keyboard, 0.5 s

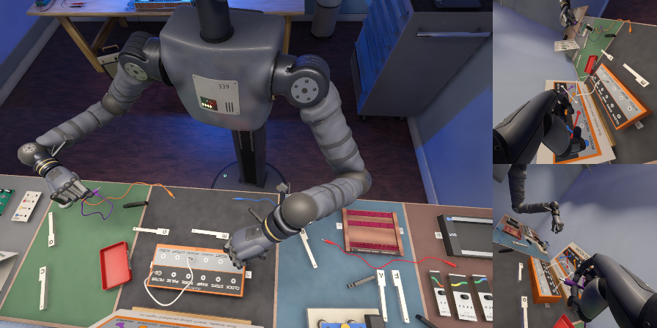R -528 695 262, 50 77 -39, 61 -63 -47, 0, tips 17 36 106, 20 55 108, 7 45 62, -10 43 56, -22 41 51. L -42 661 71, -9 88 -47, 100 9 -2, 14, tips 17 -26 107, 17 -68 108, 7 -43 74, -10 -40 66, -21 -39 60. Base. Camera 944, -5 88 46, 100 6 0

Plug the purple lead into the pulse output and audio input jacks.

R> a63 r92 w7 k12 q3 l4 thumb 1 -4 2 index 0 3 2 L> x1
